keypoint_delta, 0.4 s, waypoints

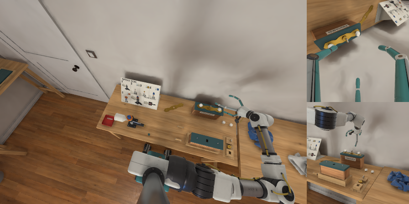R 580 908 434, -33 64 69, -33 -76 55, 152, tips 0 -82 200, 71 41 200, -71 41 200. Base. Camera 1246, -1 89 45, 100 1 0

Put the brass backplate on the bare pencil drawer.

R373520551494480499515546478t500519500i484491500m517490500
